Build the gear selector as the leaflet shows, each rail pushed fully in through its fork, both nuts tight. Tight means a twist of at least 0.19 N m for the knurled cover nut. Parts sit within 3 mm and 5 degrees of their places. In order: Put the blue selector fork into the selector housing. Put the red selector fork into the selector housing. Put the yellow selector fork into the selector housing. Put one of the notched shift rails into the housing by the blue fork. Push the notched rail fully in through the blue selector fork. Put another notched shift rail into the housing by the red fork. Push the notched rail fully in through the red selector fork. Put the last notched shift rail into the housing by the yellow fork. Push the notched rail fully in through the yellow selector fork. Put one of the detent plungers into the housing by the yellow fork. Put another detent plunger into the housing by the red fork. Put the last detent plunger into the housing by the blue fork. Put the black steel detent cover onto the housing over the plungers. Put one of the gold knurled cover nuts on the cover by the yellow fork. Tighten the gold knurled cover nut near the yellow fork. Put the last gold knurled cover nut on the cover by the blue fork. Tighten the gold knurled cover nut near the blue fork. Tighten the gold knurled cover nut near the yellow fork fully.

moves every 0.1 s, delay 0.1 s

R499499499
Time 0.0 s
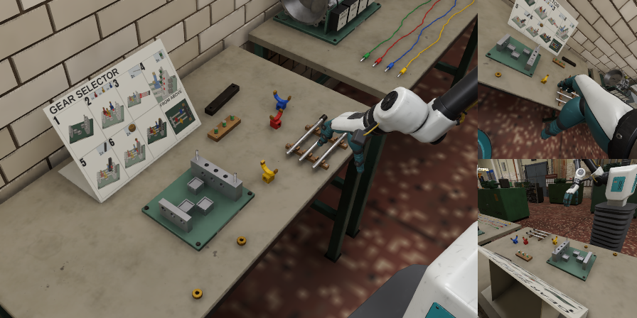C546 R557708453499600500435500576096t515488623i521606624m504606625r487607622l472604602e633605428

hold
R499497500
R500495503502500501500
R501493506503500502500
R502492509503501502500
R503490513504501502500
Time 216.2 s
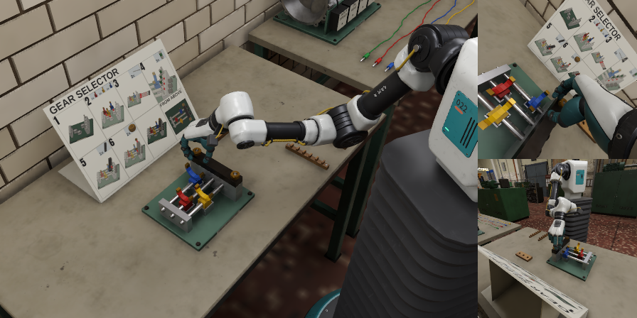C546 R471747489500600500408500539033t516525624i524569626m508576627r490540566l479539560e570723496

R512500523m498491497
R515499521m498488496
R515499517m499488496
R503500514i497489498m500496499
R488499511i498488498m500502501
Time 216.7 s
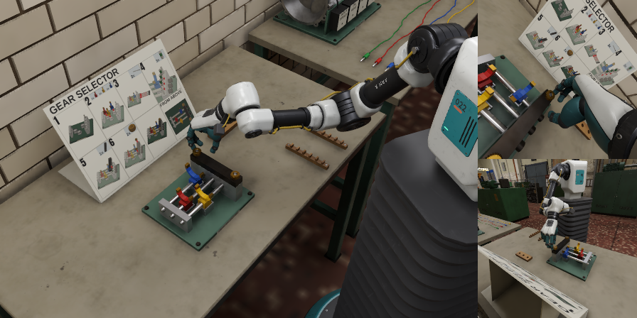C546 R475747499500600500408500540029t516524624i524572626m506565623r490540566l479539560e574720508

R477498505
R476498497i500500501
R483499490i500502501m501502501
R492499486
R494498484t503503500
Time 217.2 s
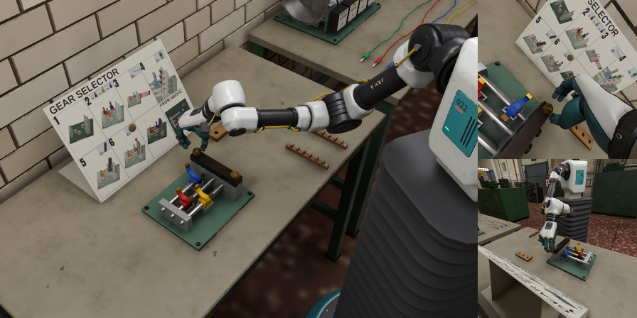C546 R466747498501600500408501540033t509521624i523568626m507569625r490540566l479539560e566719501

R493498482t507505500
R497498479t510508500
R505499478t511512500
R516499483t506509499
R523499490t500501500
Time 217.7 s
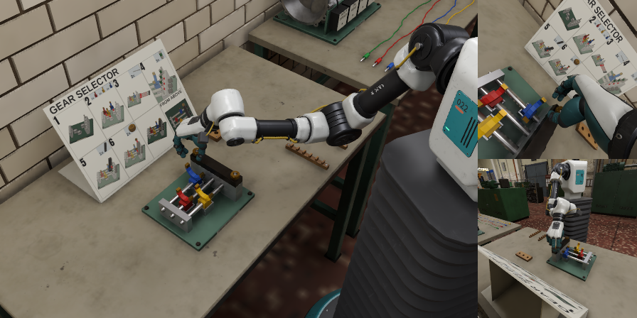C546 R468747489500600500408500540027t518527624i523569626m507570625r490540566l479539560e566722493

R519498501t497498500
R510498511
R508499519t498498500m498494499
R511499523m497491498
R515499520m497487497
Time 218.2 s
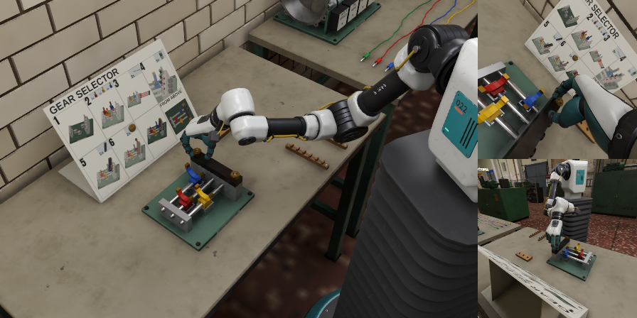C546 R472747493500600500408500539035t515525624i525574626m507577627r490540566l479539560e571722501

R515500517i499495499m499488496
R503500515i498489498m500496499
R488499512i499487498m500502501
R477498505i499494499m500504501
R476498497i500501500
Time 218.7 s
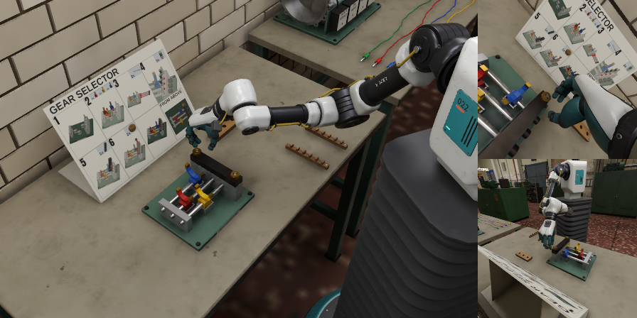C546 R471747501500600500408500540027t515525624i523566625m506568625r490540566l479539560e570719507

R484499495
hold
hold
hold
Rt503504500
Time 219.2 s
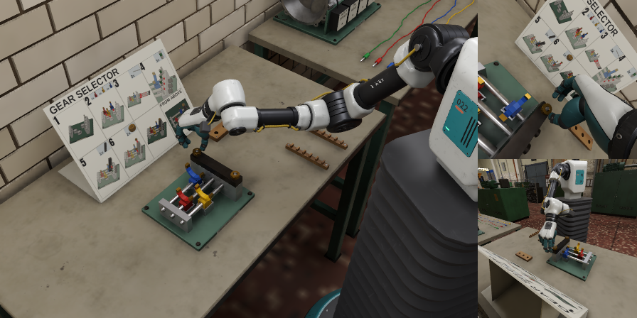C546 R467747500501600500408501540032t513522624i523569625m506569625r490540566l479539560e566719503

R499498496t503504500
R498498490t504504500
R496498485t504505499
R493499482t507505499
R494498480t510507499
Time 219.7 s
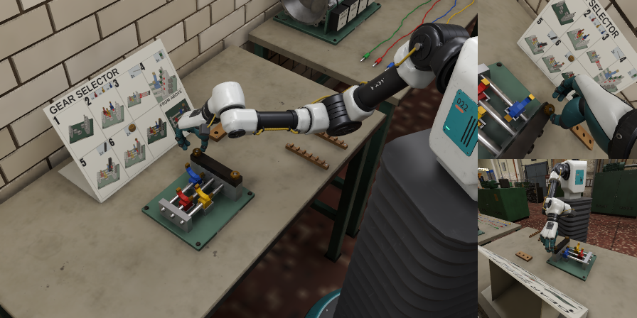C546 R466747496501600501408501540036t507518624i523569625m506569625r490540566l479539560e565720498

R499498477t513511499
R509499480t510513499
R520499486t501502500
R522498496t496497501
R514498506
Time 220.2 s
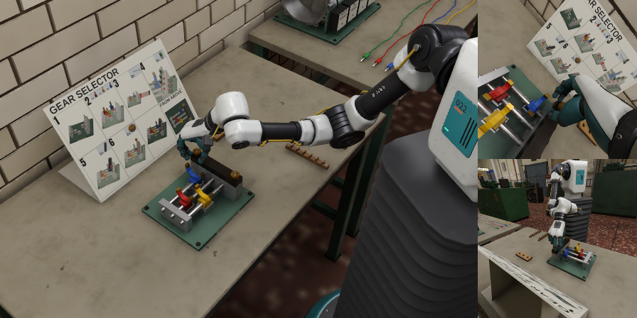C546 R471747488500600500408500540028t519528624i523569625m506573626r490540566l479539560e569723494

R509499515t496497500
R510500522t498498500m499492499
R513500523m498488498
R516500518m499486497
R510499514i498491499m499491498
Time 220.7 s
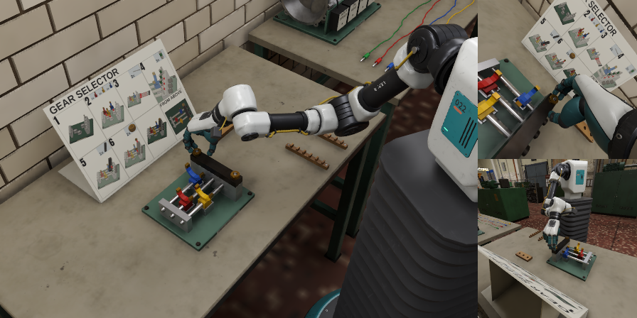C546 R474747497500600500408500540034t515524624i525579626m506567625r490540566l479539560e573721506

R495499513i498488499m500501500
R482498509i499490499m500504501
R476499501i500498500
R479499493i500502500
R488499487
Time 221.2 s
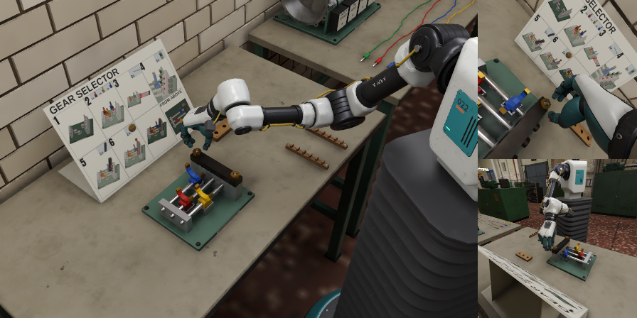C546 R467747499501600500408501540030t514523624i523567625m506569625r490540566l479539560e567719503

R494498485t501501500
R494498484t506504500
R495498481t509505500
R500498478t511509500
R509499479t509511499
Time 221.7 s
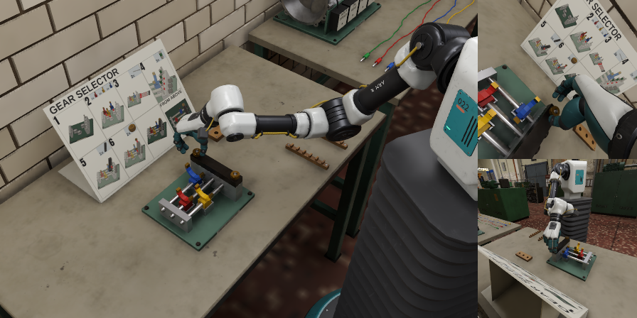C546 R466747492501600500408500540031t515523625i523569625m506569625r490540566l479539560e564721494

R520499486t502503499
R522499496t498499500
R515498507
R509499516m500497499
R510499522t499499500m499493498
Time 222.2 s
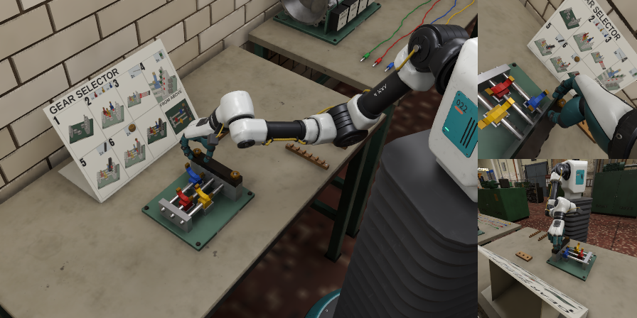C546 R471747490500600500408500539034t516525624i523569625m508578627r490540566l479539560e570723497

R514499522m498489497
R516499518m498487497
R509500515i498491499m499491498
R495499514i498487498m500500501
R482498509i499490499m500503501
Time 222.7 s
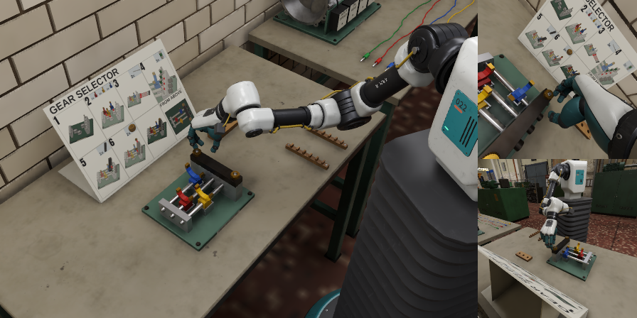C546 R475747500500600500408500540028t515524624i523569625m506565624r490540566l479539560e573720508

R476498501i500498500m500504501
R479499492i501502500
R488499487i501503500
R494499485
R493498484t505503500
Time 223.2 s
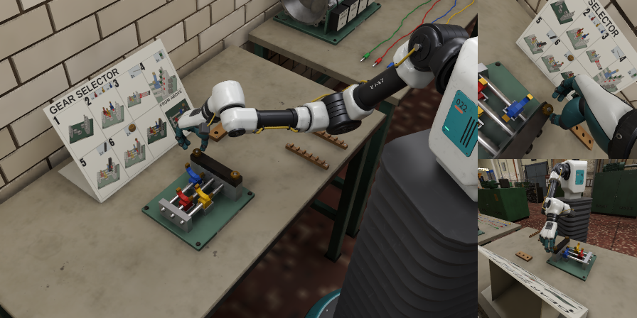C546 R466747498501600501408501540033t507521624i524569625m506569625r490540566l479539560e566720500

R495498481t510504501
R501498476t514506501
R505498480499497501500t517510500
R507499497500490500500t506506499
R507499512500484500500t499500500
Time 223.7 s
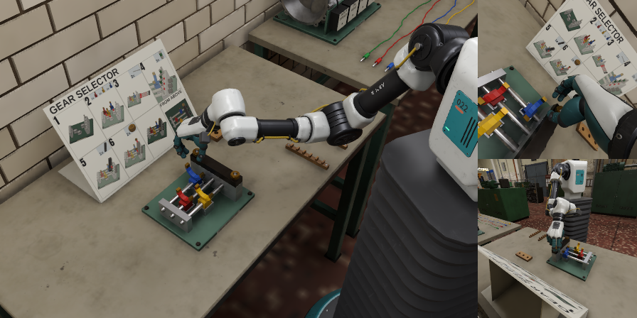C546 R467747490500600500406500534027t520526624i524569625m506569625r490540566l479539560e566721496

R506500516500482500500t496498500
R505499511500485501500
Rt497499500
Rt497501500
hold
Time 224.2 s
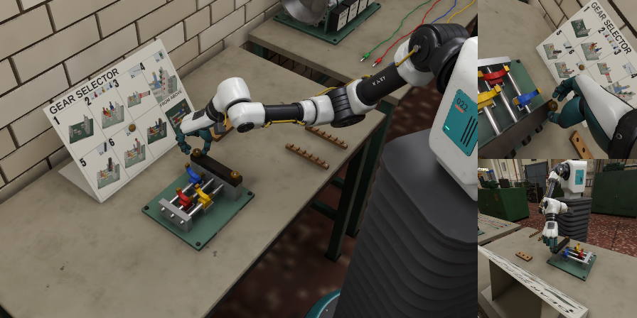C546 R468747495500600500401500515030t515524624i524569625m506569625r490540566l479539560e569719507

Rt500501500
hold
hold
hold
hold
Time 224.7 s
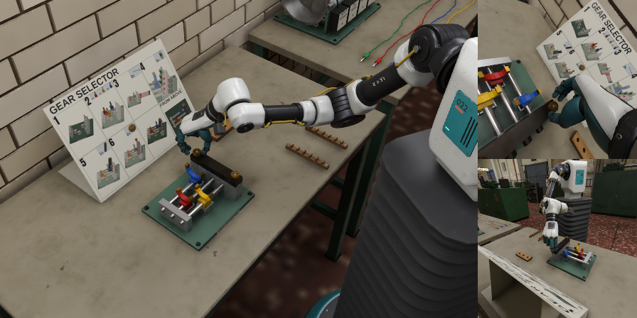C546 R468747495500600500401500515030t515524625i524569625m506569625r490540566l479539560e569719507

hold
R500498499
hold
R500499499
Rt501502499
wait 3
Rt500500501i500497500m500495500
Rt500499500
Ri500497500m500495500
Ri500497501m500495500
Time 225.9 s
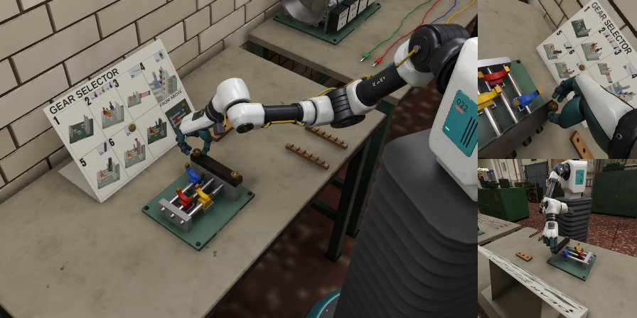C546 R468748495500600500401500515028t515523624i524566625m506565625r490540566l479539560e569719507

Ri500497500m500495500
Ri500496500m500495500
Ri500495500m500495500
Ri500496500m501495500
Ri500495500m501500500
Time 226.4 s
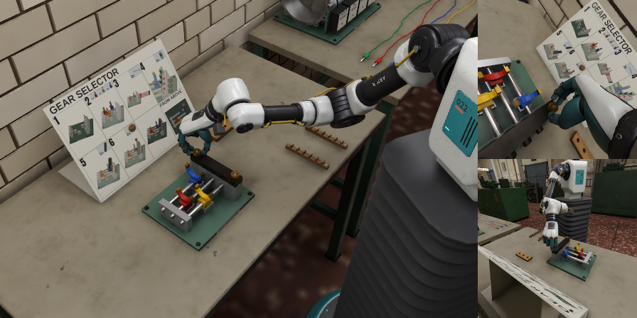C546 R468748495500600500401500515022t515522624i524561625m506558626r490540566l479539560e569719507

Ri500495500
Ri500495500
Rt501510499i499496499m499494498l500500499
Rt502528492i497488494m499485493r500500498l500500498
Rt505542482i495480489m498479488r500500497l501500497
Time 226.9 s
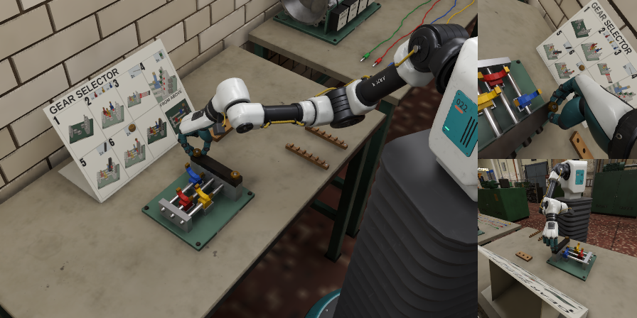C546 R468747495500600500401500515018t515524624i524557626m506557625r490540566l479539559e569719507

Rt505542481r500500497
R501498499500505500500t503534487i496485493m498483491r500500497l501501497
R501498499500509500500t503531488i495487494m498484491r500500497
R500498500500511500500r500500497l500500498
R499498500500510500500t505532487i495483492r500500497l500500498
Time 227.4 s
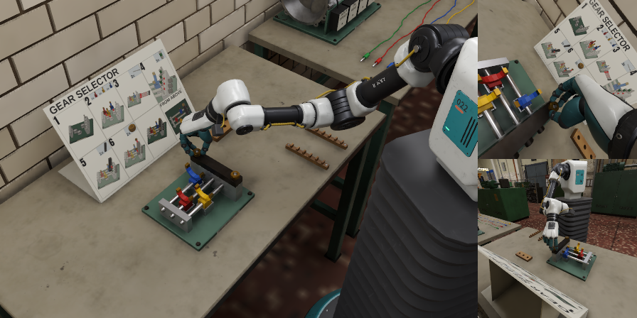C546 R468748495500600500403500523014t514527624i525557625m501553624r490540561l479540555e569720504

R499498500500509500500t506536485i495480491m504485492l500500498
R500498500500508500500t507540481i495478489m504483490r500501497l500501498
R500498500500508500500t508542480i495477489m503481489l500501498
R499498499500508500500
R499498498500508500500m500480488r499501499l500501499
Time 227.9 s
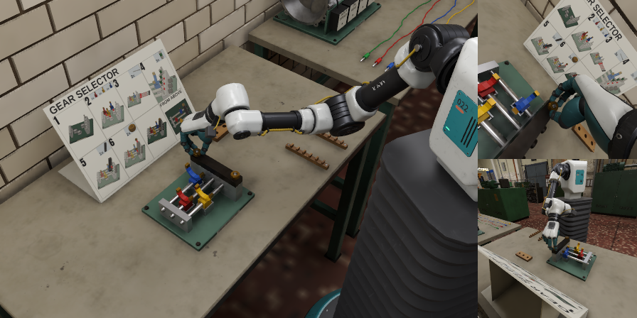C546 R469748495500600500407500537014t513527624i526557625m505555625r491541557l479540552e568721500

R499498498500508500500
R499498498499508500500
R500498498499508500500t509543479r500502499
R500498498500508500500
R500498498500508500500
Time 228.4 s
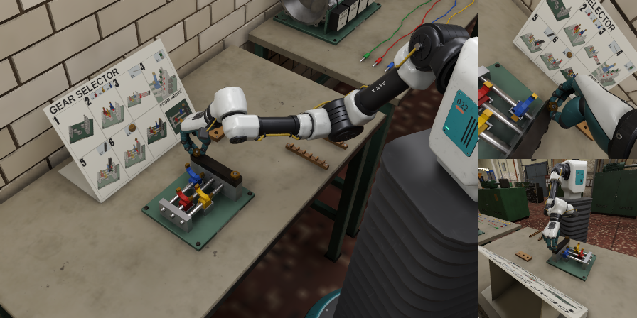C546 R468748496500600500413500550014t511527623i525556625m506555625r490542556l478541551e566721496

R500498498499507500500
R500498499499507500500
R500498499499507500500t513542479
R500498499500506500500
R500498498500504500500
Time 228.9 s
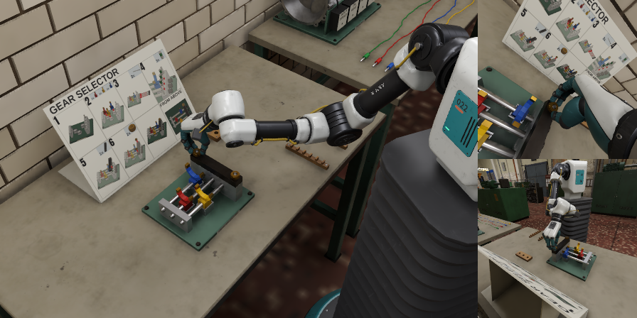C546 R468748496500600500420500560014t509526623i525556625m506555625r490543556l478541551e565721493

Rt515543478
hold
hold
Rt509524493i497488495m499489494
Rt499500500i500499500m500499500
Rt500498500i500502500m500502500
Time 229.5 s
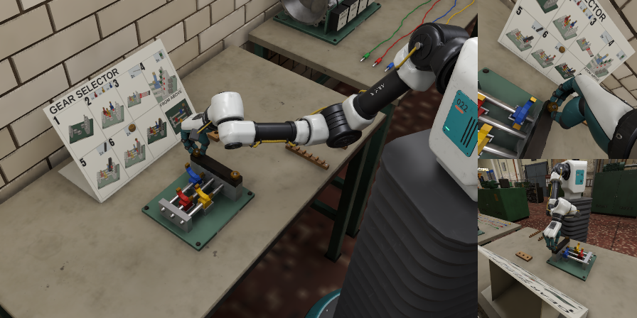C546 R468747496500600501422500562015t509526623i525556625m506556625r490543556l478541551e565721492

Rt500496500i500504500m500504500
Rt503493500i501513500m500513500r500499502l500499502
Rt506494500i499513500m500515499r500497503l500499504
Rt506499500i499509500m500510499r500498506l500499503
Rt504504501m500502500r500499504l501499505
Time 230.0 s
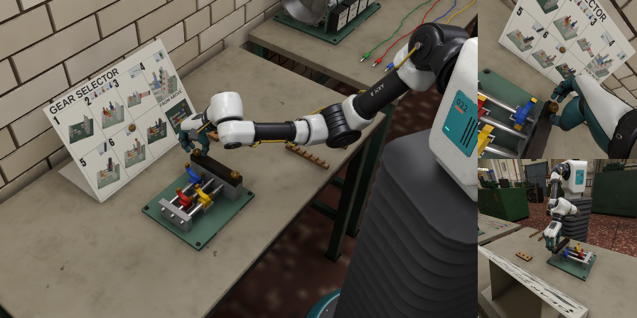C546 R468747495500600500422500562036t512518624i525569625m506570625r490541558l478540554e564721492

R502499499t502505501
R503498498i499500500r500500502l501499504
R504498497500496500500r500500502l500500502
R504498497500488500500r500500502
R503498499500480500500r500500502
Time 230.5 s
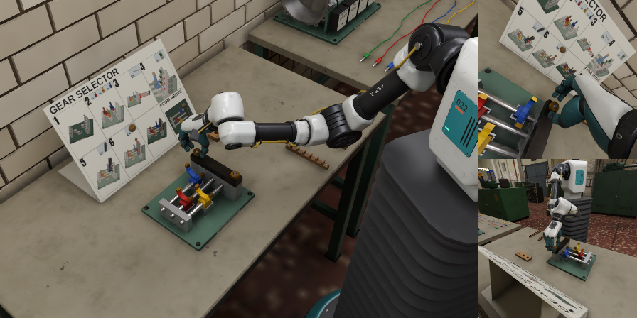C546 R469748495501600500419500559032t515523624i524570625m506570625r490540564l479539559e566722494

R502498500500473500500r500500502
R501498500500472501500
R501498499499474500500
R499498499499481500500
R497498499
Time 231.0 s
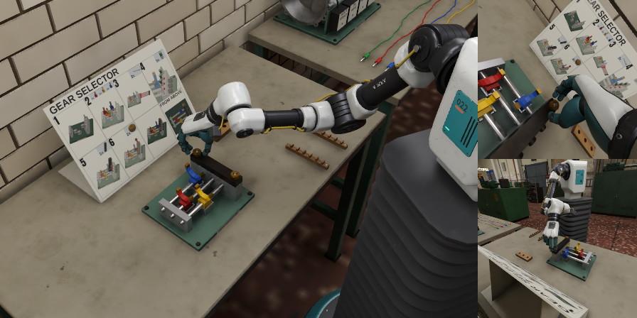C546 R469747495500600500402500519032t515523625i524570625m506570625r490540566l478539559e569719507

R497499499
hold
Rt500501500
R501498500
hold
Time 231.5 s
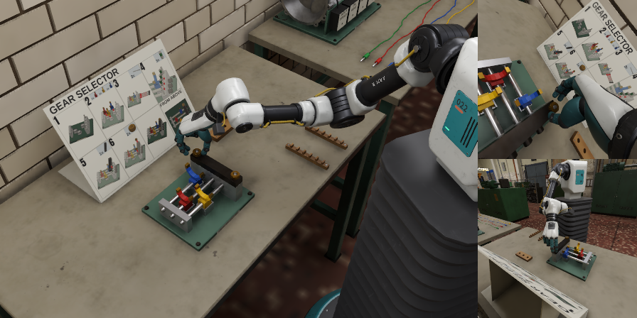C546 R468748495500600500401500515032t515523625i524570625m506570625r490540566l478539559e569719507

hold
hold
Ri500496500m500495500
hold
Ri500496500m500495500
Ri500496500m500495500
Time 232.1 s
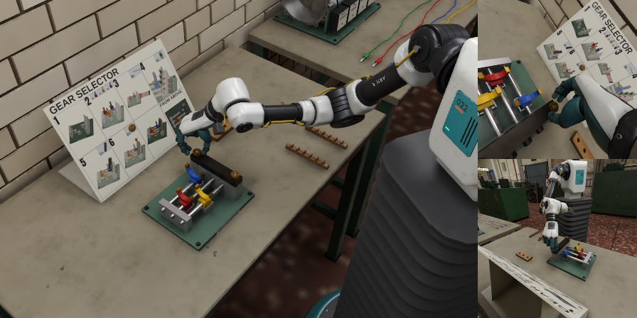C546 R468747495500600500401500515028t515523625i524566625m506565625r490540566l478539559e569718507

Ri500496500m500495500
Ri500496500m500495500
Ri500496500m500495500
Ri500496500m500495500
Ri500496500m500494500
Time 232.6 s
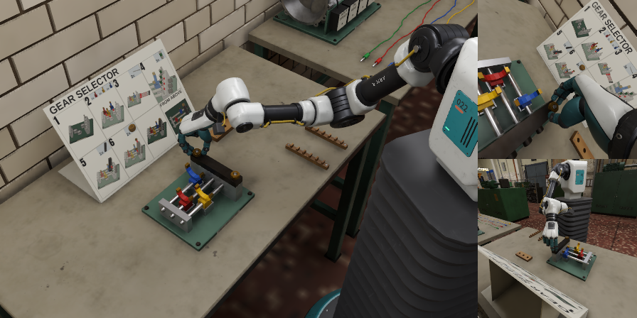C546 R468747495500600500401500515021t515523625i524560625m506558626r490540566l478539559e569718507

Ri500496500m500500499
Ri500495500
Rt500504500i500499500m500497499
Rt502521495i498493497m499488496r500500499l500500499
Rt503535488i497486493m499482492r500500497l501500497
R501499499500502500500t504536486i497484493m499482491
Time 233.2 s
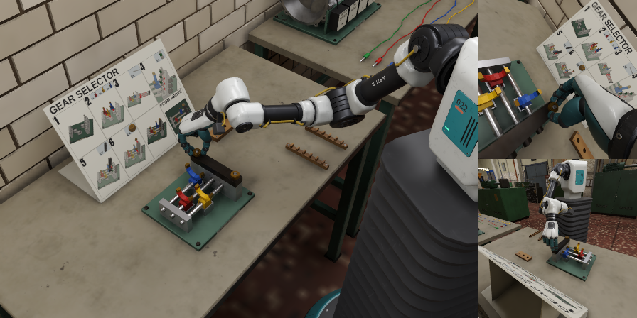C546 R468747495500600500401500515017t515524625i523557625m506557626r490540565l478539559e569718507

R501499499500507500500t503536486m497482490r500500497l501501497
R501498499500510500500t503538484i496484493m497481489r500500497
R500498499500510500500t505541481i495481491m500480488l500500498
R500498498500509500500t505545478i495478489m496477486r500500497l500500498
R501498499500509500500t506546477l500500498
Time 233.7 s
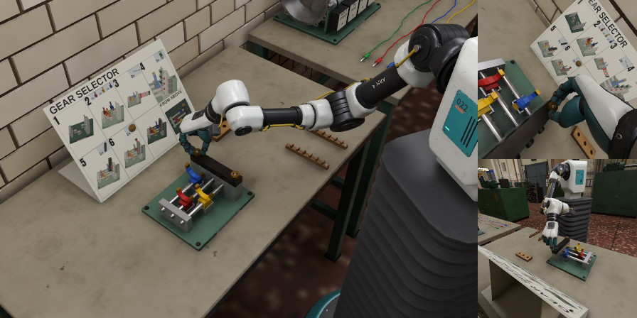C546 R468747495500600500404500528017t514525624i519558625m507556626r490540560l479540555e568720503

R501498500500508500500i500477489m498477486r500501497l500501498
R501498499500508500500l500501498
R500498499500508500500
R500498499500508500500t509545477i494480489m498476485r499501499l500501499
R500498499500508500500
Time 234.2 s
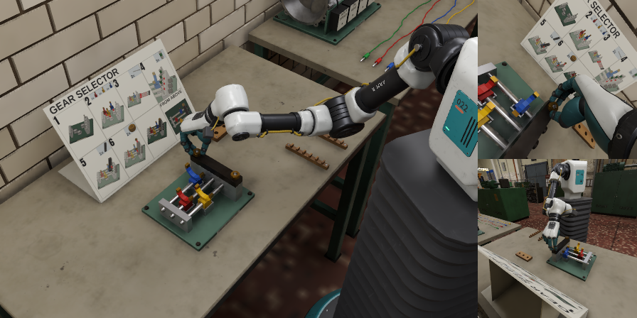C546 R468747495500600500409500541015t511526624i526555625m506556626r490541557l478541552e567721499

R500498500500508500500
R501498500500508500500t512545477i497479490r500501499
R501498500500508500500
R501498500500508500500
R501498500500508500500
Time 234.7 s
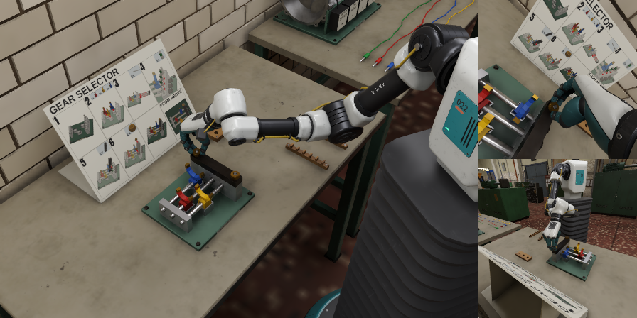C546 R468748495500600500415500553015t509526624i523556624m506556626r490542556l478542551e566721495

R501498500500507500500t515545477r500501500
R501498500500506500500
R501498500500505500500
hold
hold
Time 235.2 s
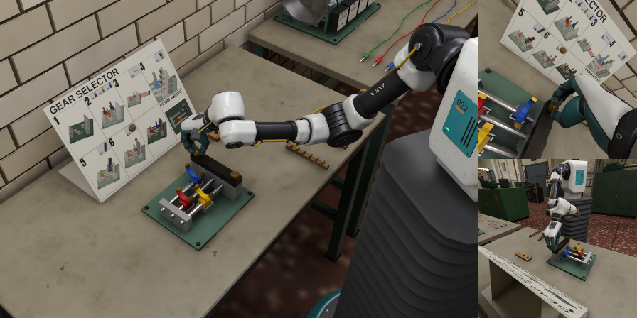C546 R468748495500600500421500562015t510527624i524556625m506556626r490543556l478542551e565722493

Rt513537485i496484492m499481489
Rt504513497i499494498m500493497
Rt500499500i500501500m500501500
Rt500497500i501503500m499503500
Rt500496500i500505500m499505500
Rt503494500i500512500m500515499r500498503l501498502
Rt505496500m501511499r500499503l500499502
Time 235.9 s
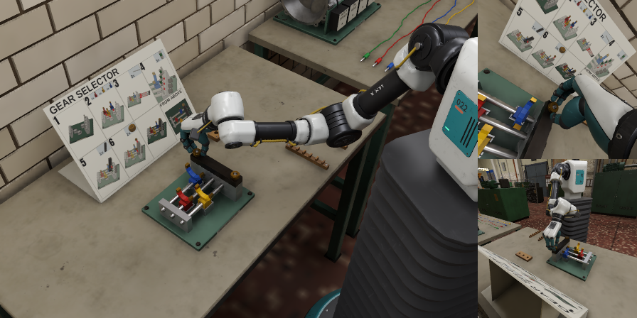C546 R468747495500600500421500562024t510522624i524561625m505561626r490543556l478542551e565721493

Rt504502500r500498507l500498505
Rr500499505
R502498498t501504500r500500504
R504498497500499500500r500500502l501500502
R504499497500492500500m500499500r500500502
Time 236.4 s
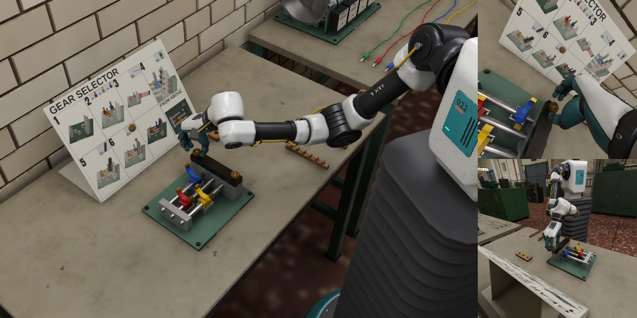C546 R468747495500600500421500562033t514523624i524570625m506570625r490541564l478539557e565722492

R503499498500484500500t501501500l500500502
R502498499500476500500r500500502l500500502
R502498500500472500500
R501498500500473500500
R500498500500477500500
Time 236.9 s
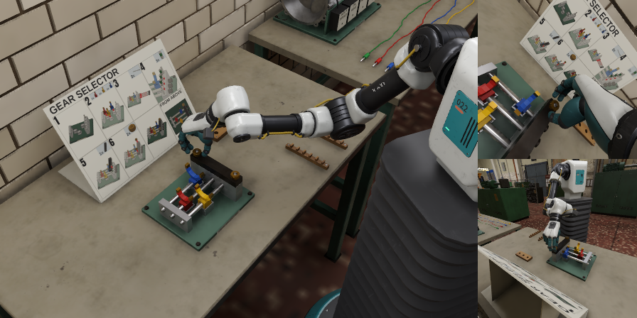C546 R469748495500600500405500531031t515524624i524570625m506570625r490541566l479539560e569720504

R498497499500486500500
R497498499
hold
hold
hold
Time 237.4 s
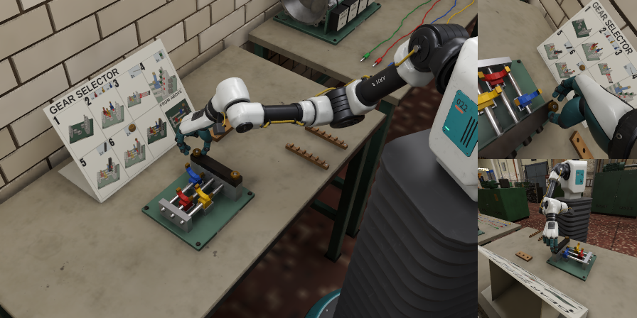C546 R468747495501600500401500515032t515523624i524570625m506570625r490541566l479539560e569719507

hold
hold
R500499499
Rt500501500
hold
Rt500502500
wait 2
Rt500501500i500497500m500496500
Rt501500500
Ri500497500m500496500
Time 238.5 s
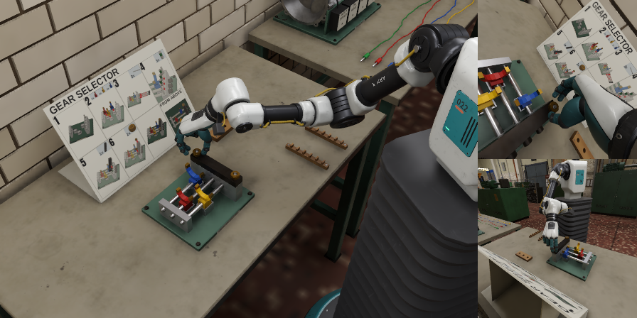C546 R468748495500600500401500515030t515523624i524569625m506567625r490541566l479539560e569719507

Ri500497500m500496500
Rt500501500i500497500m500496500
Ri500497500m500495500
Rt500501500i500496500m500495500
Rm500495500
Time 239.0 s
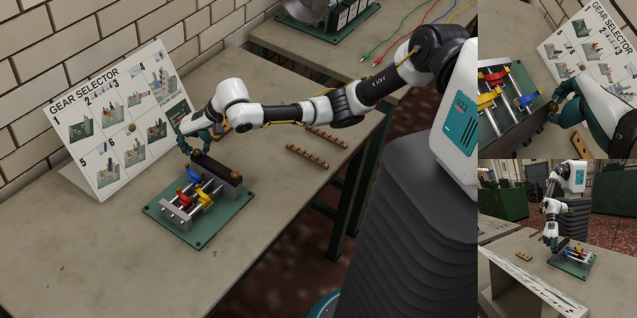C546 R468748495500600500401500515025t515522625i524564625m506561625r490541566l479539560e569719507

Ri500496500m500495500
Ri500496501m501500500
Rm500501500
Ri500495500
Ri500493500
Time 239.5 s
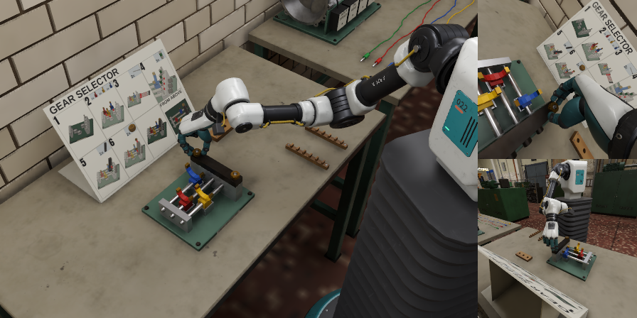C546 R468748495500600500401500515021t515522625i524558626m507559626r490541566l479539560e569719507

Rt500504499i499497499m500499499
Rt502521495i497491496m499491496r500500498l500500499
Rt504538486i496483491m499483491r500500497l501500497
R501498499t506547477i495477488m499479488
Rt505540483i495481491m499483491r500500497l501501497
